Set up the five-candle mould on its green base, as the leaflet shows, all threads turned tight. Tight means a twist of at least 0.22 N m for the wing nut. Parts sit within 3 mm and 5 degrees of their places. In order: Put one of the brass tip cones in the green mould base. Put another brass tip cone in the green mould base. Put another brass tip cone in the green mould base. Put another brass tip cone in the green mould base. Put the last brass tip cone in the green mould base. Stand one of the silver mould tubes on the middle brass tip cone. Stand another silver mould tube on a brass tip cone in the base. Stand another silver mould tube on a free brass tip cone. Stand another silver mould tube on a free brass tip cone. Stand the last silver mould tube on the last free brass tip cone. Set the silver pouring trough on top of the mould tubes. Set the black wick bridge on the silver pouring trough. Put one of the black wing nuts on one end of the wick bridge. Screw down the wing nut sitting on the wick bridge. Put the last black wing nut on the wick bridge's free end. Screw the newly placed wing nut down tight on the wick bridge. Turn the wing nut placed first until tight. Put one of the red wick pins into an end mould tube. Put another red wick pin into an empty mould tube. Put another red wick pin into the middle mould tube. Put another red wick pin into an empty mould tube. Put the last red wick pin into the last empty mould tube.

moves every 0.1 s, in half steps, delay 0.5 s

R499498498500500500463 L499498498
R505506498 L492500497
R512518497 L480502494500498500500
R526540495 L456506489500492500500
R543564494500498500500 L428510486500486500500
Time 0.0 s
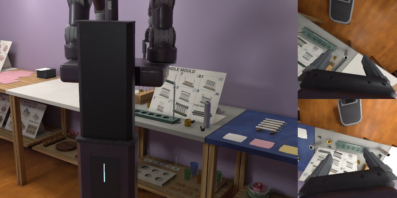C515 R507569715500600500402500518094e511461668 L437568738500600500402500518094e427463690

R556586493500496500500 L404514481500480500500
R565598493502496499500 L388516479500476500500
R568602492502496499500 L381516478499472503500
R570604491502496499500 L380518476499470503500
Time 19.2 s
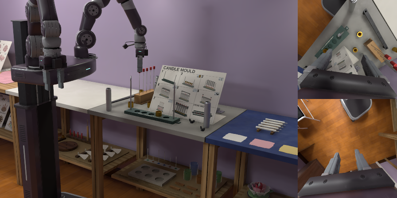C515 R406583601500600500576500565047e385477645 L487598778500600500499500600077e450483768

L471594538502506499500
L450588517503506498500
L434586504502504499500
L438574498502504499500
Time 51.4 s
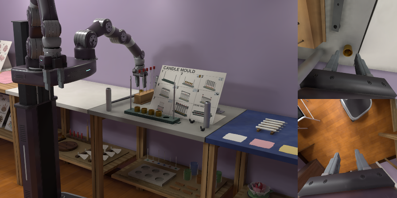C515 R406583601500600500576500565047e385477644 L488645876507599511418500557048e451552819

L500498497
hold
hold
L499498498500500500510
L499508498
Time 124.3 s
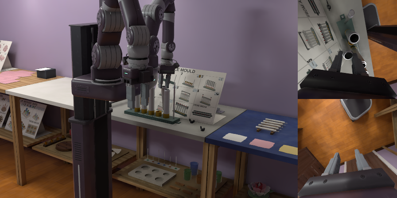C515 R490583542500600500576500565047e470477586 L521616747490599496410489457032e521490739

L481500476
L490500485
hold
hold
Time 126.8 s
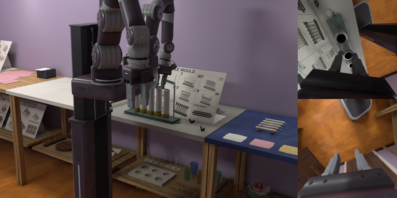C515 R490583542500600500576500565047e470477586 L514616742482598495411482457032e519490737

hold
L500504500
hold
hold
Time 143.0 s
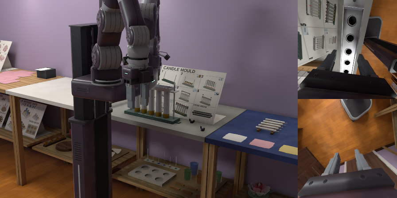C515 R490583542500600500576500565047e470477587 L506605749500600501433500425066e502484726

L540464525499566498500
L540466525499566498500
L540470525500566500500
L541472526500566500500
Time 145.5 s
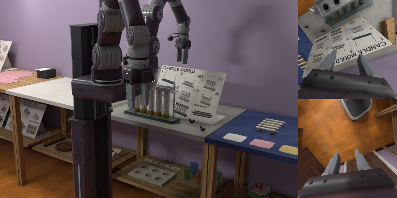C515 R491583542500600500576500565047e470477587 L548584773500600500465500594066e517483729

B487488550
B491493533
B496497517
B497501515
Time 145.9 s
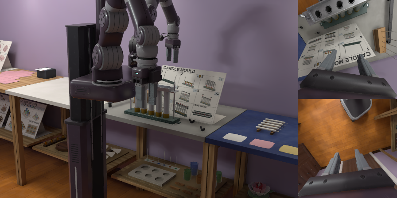C515 R499583545500600500569500573047e473477586 L529584781499600500454500589066e504483733

B495502528
B492504546
B490505558
B488505563
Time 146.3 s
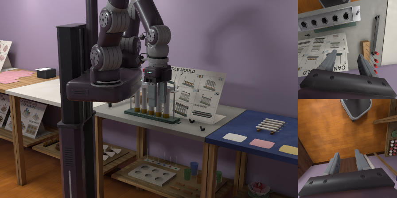C515 R507583548500600500557500582047e477477586 L503583786500600500442500581066e486483736

B489504559
B491503547
B495502529
hold
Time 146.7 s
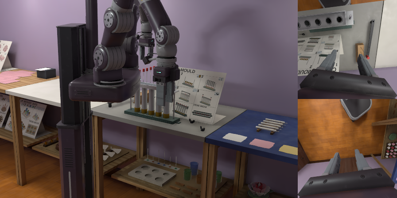C515 R517583556500600500549500587047e483477591 L489584792499600500434500575066e473483741

hold
hold
hold
hold
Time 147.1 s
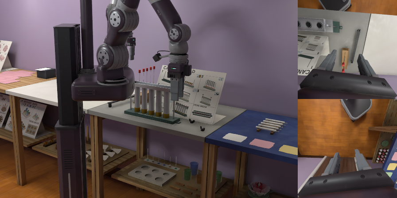C515 R527583570500600500535500594047e488477598 L463584799500600500423500564066e458483745

hold
hold
hold
L501510504500500500478
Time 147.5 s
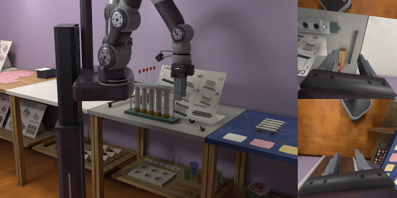C515 R528583570500600500534500594047e488477598 L462584799500600500423500563066e458483745

L499524510
L499548522
L501570532
L502590540
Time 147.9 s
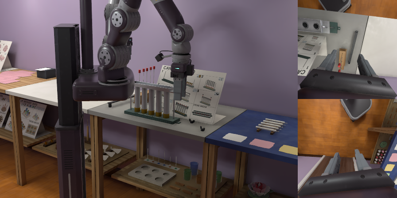C515 R528583571500600500534500594047e488477598 L462584799500600500423500563066e458483745

L501602546
L501606548
L501608548
L501608548
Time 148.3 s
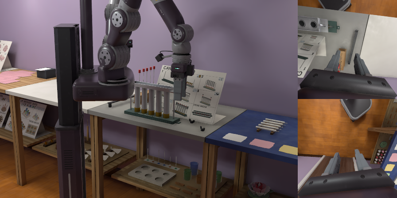C515 R528583570500600500534500594047e488477598 L462591802500600499423500563044e459488753

L501606546
L500602542
L501598536
L500582528
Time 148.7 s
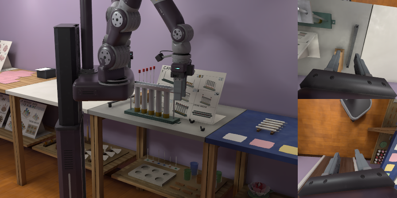C515 R528583571500600500534500594047e488477598 L463612812500600499423500563044e460504769

L501566520
L499544510
L500526502
L500510500
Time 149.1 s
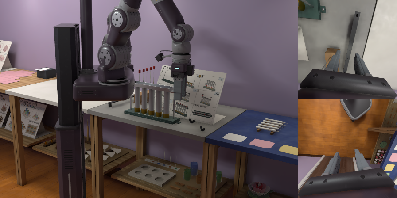C515 R528583571500600500534500594047e488477598 L463633821500600499423501563044e460524781

hold
hold
hold
hold
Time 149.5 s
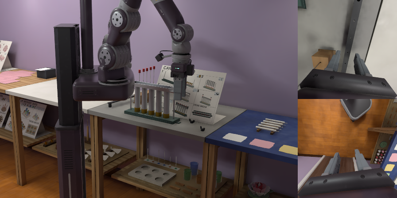C515 R528583571500600500534500594047e488477598 L463646825500600499423500563044e461533784

L500496498
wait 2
L497498496
hold
L500498498
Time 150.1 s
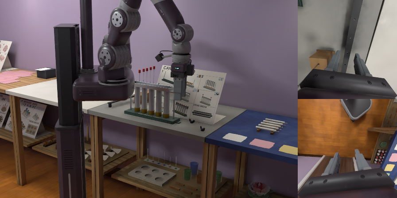C515 R528583571500600500534500594047e488477598 L463647825500600500423500563044e461534784

L500502498
L500510498
L498520498
L498530498
L498530498502500498500
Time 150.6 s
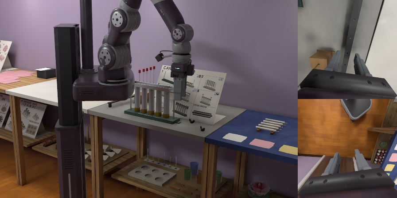C515 R528583571500600500534500594047e488477598 L463647825500600500423500563044e461534784

L500524498
L500512498
hold
hold
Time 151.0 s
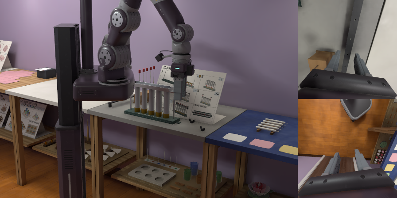C515 R528583571500600500534500594047e488477598 L463650825500600500423500563044e460537785

hold
L500498498500500500460
L500498498500500500460
L500498500500500500464
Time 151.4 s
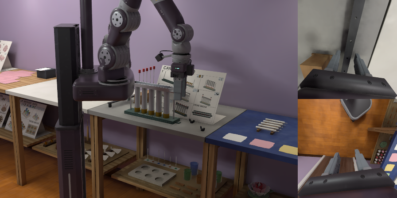C515 R528583571500600500534500594047e488477598 L463655825501600500423500563044e460540785

hold
hold
hold
L500484498
L500466498
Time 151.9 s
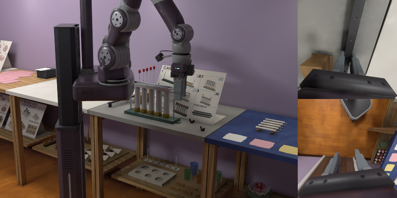C515 R528583571500600500534500594047e488477598 L463655825501600500423500563019e460540785

L500436498
L499412494
L499390490
L498378486
L499374480
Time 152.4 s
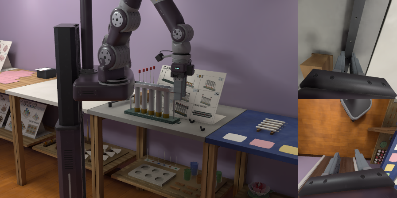C515 R528583571500600500534500594047e488477598 L463654825501600500423500563019e460540785

L500376474
L501378464
L503380453498502500500
L505390439498514500500
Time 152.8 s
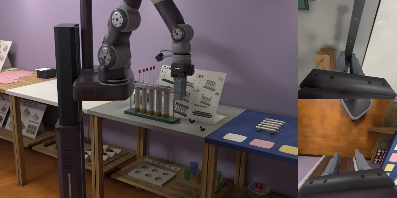C515 R528583571500600500534500594047e488477598 L463635824501600501423500563019e460520779

L509398424498528500500
L515414409498540500500
L519430398498550500500
L528448391498558500500
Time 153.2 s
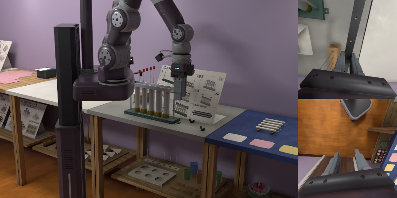C515 R528583571500600500534500594047e488477598 L463613819501600501423500563019e459505771

L536462388498562500500
L546474390498564500500
L555480393498564498500
L564486400498564498500
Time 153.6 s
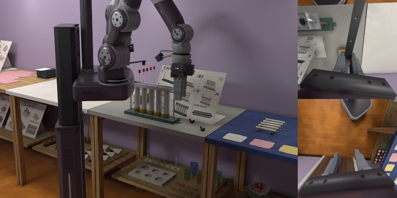C515 R528583571500600500534500594047e488477598 L465592805500600501435499576019e460489753

L573492404498566498500e506484445
Re504498497 L582500409496566501500e513486466
L586510415498562498500
L586526425498556498500
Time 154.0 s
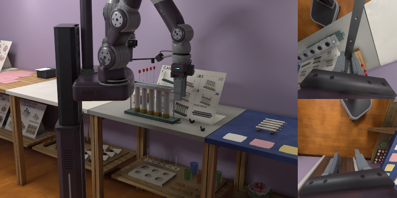C515 R528583570500600500534500594047e488477598 L473584780500600502478498597019e461478729

L578538436498548498500
L560550455498538498500
L537552474497526496500
L516542487498514498500
